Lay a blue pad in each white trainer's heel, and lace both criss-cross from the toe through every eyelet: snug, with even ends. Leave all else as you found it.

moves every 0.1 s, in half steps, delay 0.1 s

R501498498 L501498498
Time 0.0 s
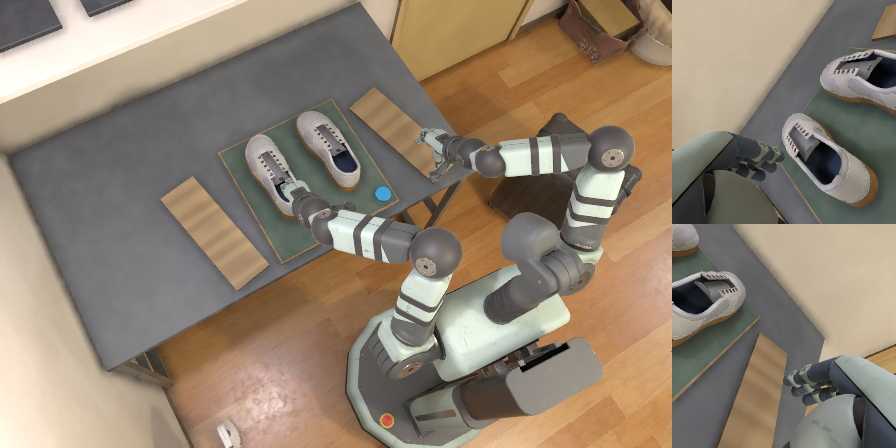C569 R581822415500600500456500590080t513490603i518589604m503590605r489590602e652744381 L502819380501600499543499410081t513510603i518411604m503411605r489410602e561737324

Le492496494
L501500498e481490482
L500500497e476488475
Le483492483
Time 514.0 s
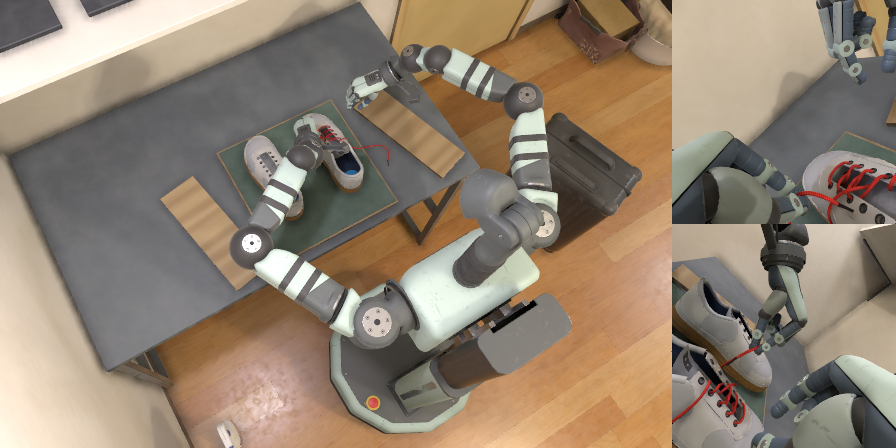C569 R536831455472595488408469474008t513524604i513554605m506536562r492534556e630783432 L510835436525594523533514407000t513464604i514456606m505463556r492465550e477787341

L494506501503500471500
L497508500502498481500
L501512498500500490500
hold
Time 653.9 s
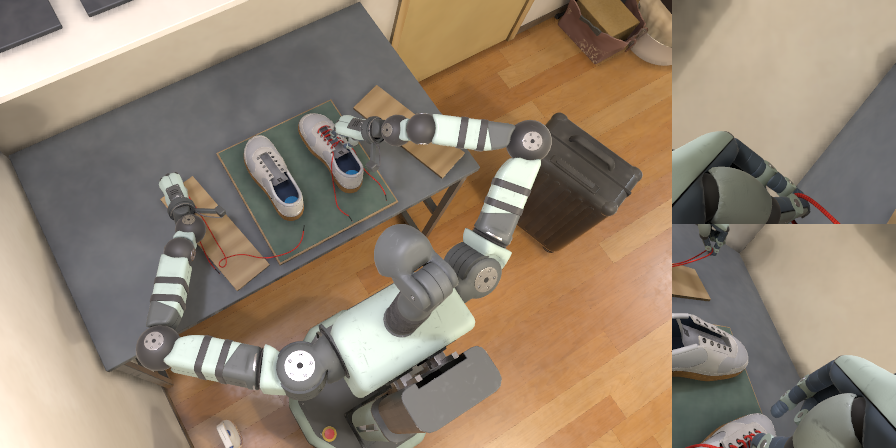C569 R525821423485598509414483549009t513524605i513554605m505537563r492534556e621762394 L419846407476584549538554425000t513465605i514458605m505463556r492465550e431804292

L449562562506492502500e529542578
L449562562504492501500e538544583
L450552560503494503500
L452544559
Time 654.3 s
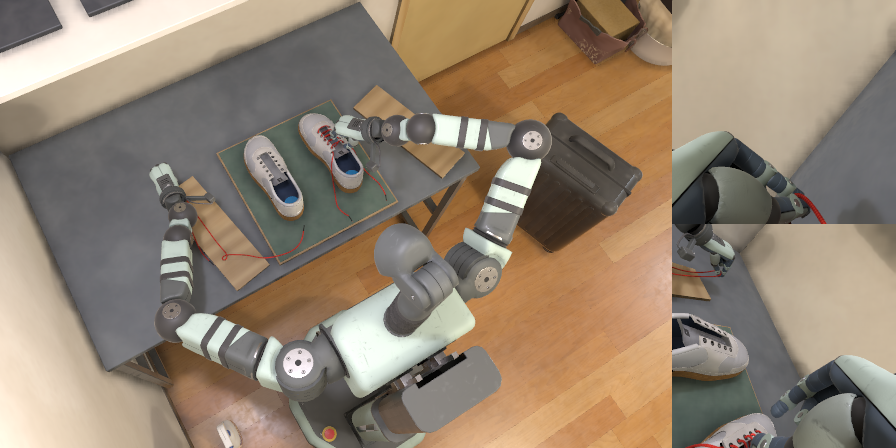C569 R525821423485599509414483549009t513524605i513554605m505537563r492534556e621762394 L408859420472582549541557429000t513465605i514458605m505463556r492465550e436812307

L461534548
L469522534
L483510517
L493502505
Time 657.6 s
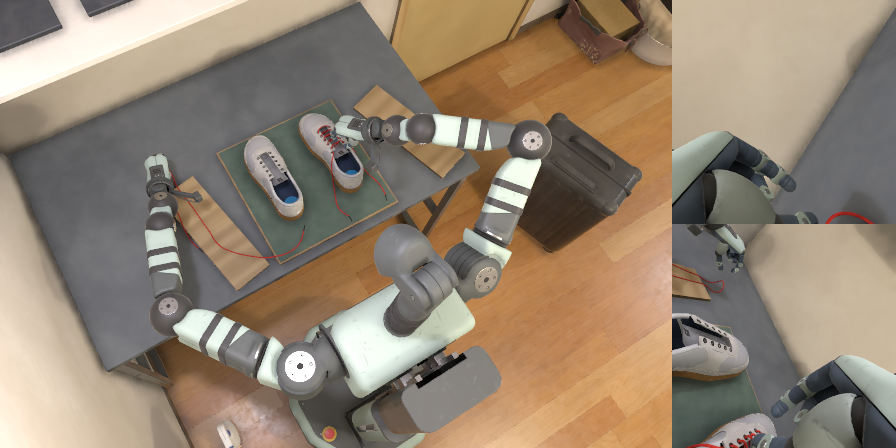C569 R525821423485598509414483549009t513524605i513554605m505537563r492534556e621762394 L411850418486590540521543412012t512478605i513444605m505463562r492466555e436803309

L547466453478534495500
L547468453478532495500
L545468454478532495500
L544468456479532493500
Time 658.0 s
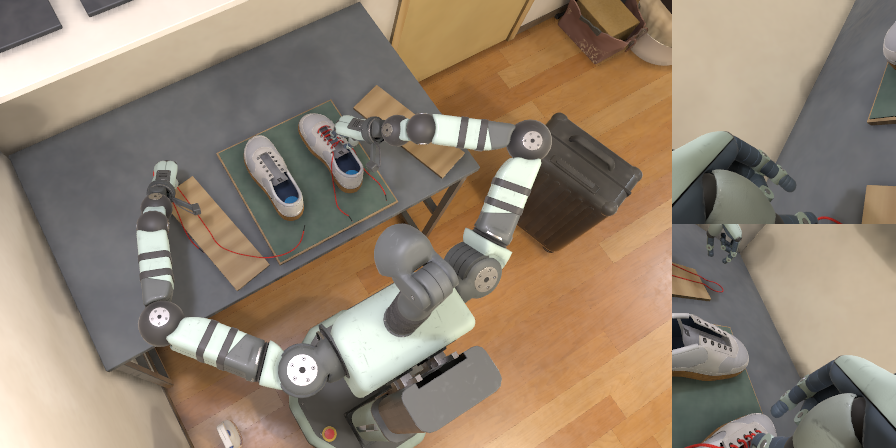C569 R525821423485598509414483549009t513524605i513554605m505537563r492534556e621762394 L421844407496596528500528404012t512478605i513444605m505463562r492466555e433794303

L536474465484526494500
L525484476488516498500
L513490487493508499500
hold
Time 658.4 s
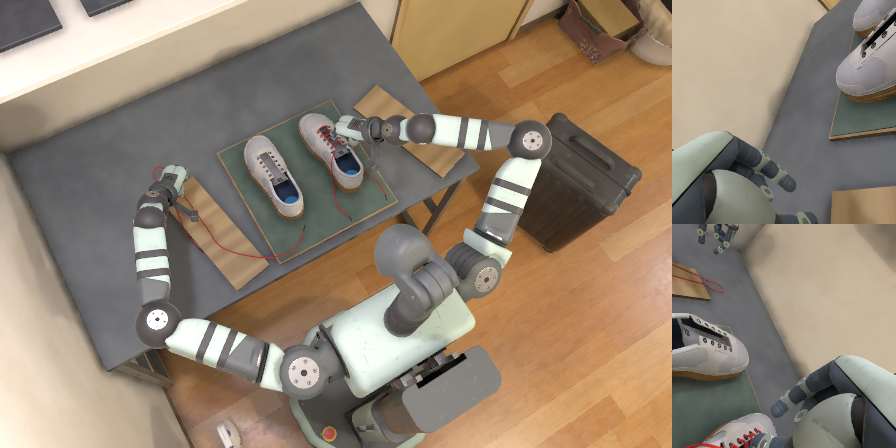C569 R525821423485598509414483549009t513524605i513554605m505537563r492534556e621762394 L427839401502598518485518403012t512478605i513444605m505463562r492466555e433788301

L503498497
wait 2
Lt500502500i500497501
Lt500510501i499488502
Lt500521501i499477501
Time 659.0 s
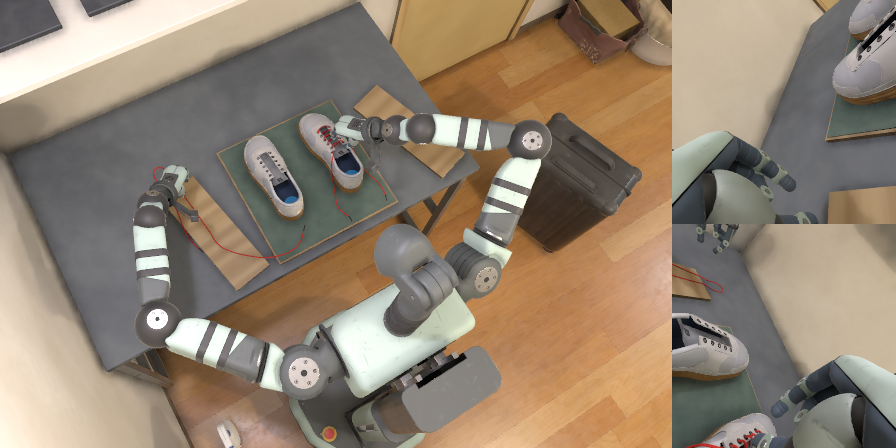C569 R525821423485598509414483549009t513524605i513554605m505537563r492534556e621762394 L427839400503598517485517403013t512479605i513442606m505463562r492466555e433787301

Lt500528499i500473498
Lt500524497i501479496
Li501489497
hold
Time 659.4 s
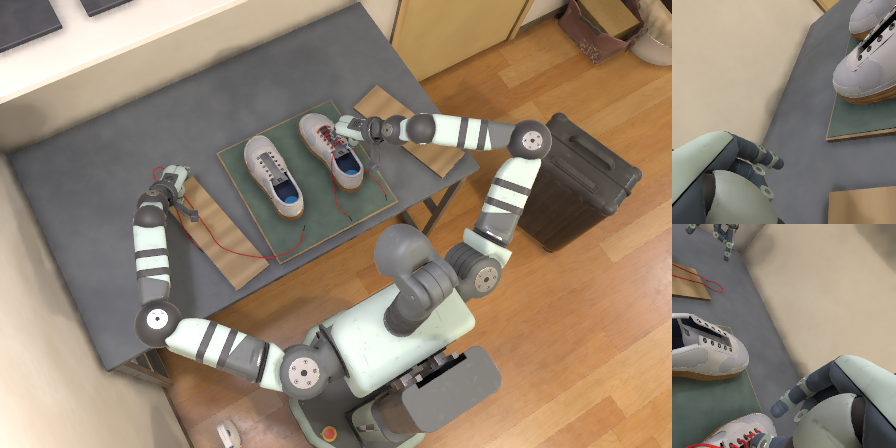C569 R525821423485598509414483549009t513524605i513554605m505537563r492534556e621762394 L427839400503598517485517403052t512504605i512416605m505463562r492466555e433787301

hold
hold
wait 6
L500502497500502500500t501492501i500508500
L498506499499504502500t501489498i500512496
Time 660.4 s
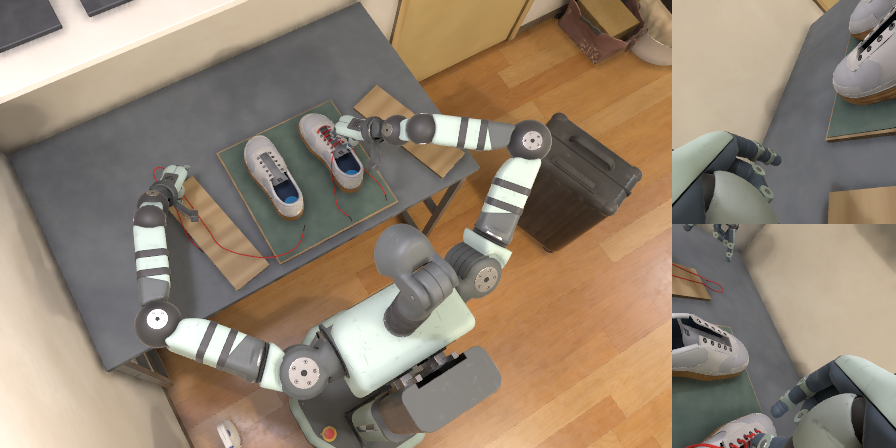C569 R525821423485598509414483549009t513524605i513554605m505537563r492534556e621762394 L427839400503598517484517403060t512511603i513412604m505463562r492466555e433787301

L496512499497506500500t500486492i500513491
L493516499496508502500t500488488i500511488
L488524498493512502500t500489489i500510491
L484532497493514502500t500490494i500510496
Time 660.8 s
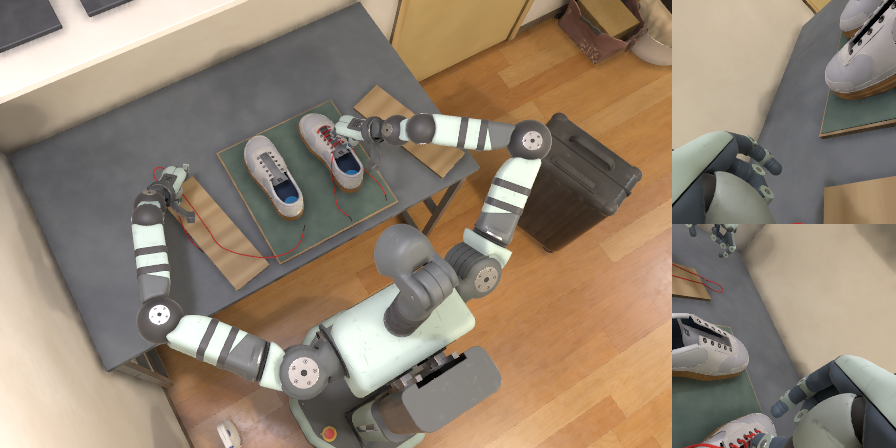C569 R525821423485598509414483549009t513524605i513554605m505537563r492534556e621762394 L426842400503599515481516403037t513495597i513428596m505463562r492466555e434788303

L481538498493516502500t501489497i501510499
L481540498492516504500t501490499i501505500
L481538498490516502500t501497500i501505500
L481538498490516502500i501504500
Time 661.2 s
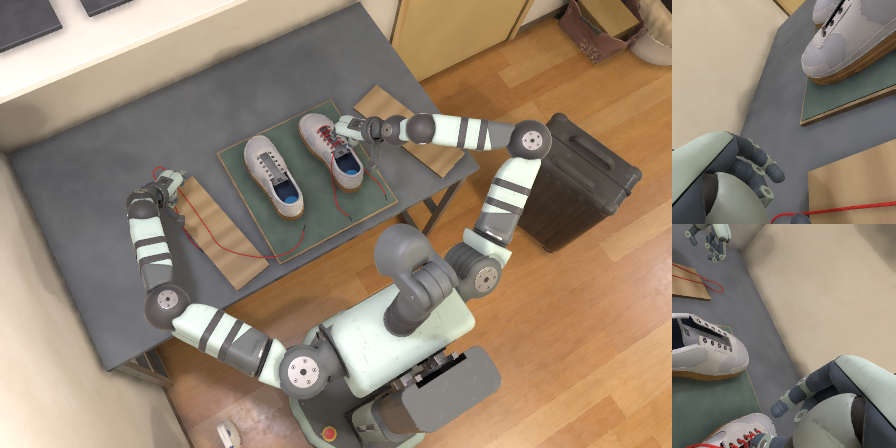C569 R525821423485599509414483549009t513524605i513554605m505537563r492534556e621762394 L422850400502600509468509406018t514482591i514439592m505463562r492466555e436789310

L481538498492516504500t499501500i500504500
L484534497492514504500t500499500
L487528497493512502500t500496500e534530556
L491518498496510502500t500498499i500502499e535530549
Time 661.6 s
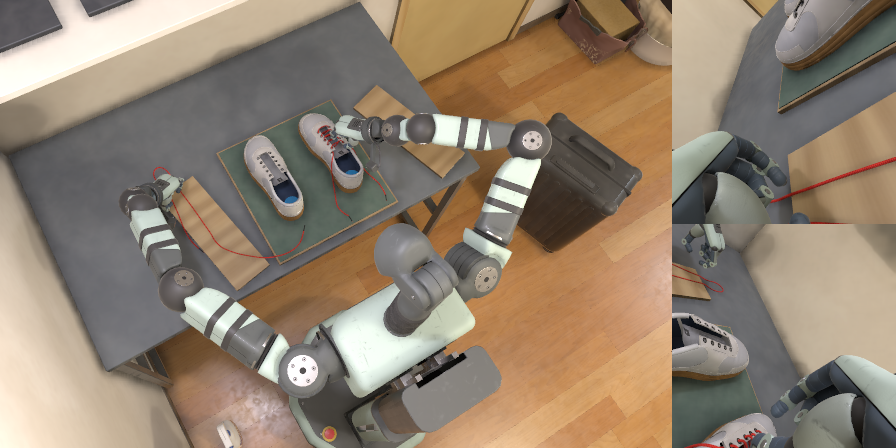C569 R525821423485598509414483549009t513524605i513554605m505537563r492534556e621762394 L418858400501600502458502409016t514482591i514443592m505463562r492466555e441793320

L494514498496506502500t500497499i501504499m500500498r500500498e526524534
L497508497497504503500t500498500i500499500m499500500r500500501e518516522
L501502496499502502500t500498500i500501500m500500499r500501500
L503498497i499498500m500500501r500500501
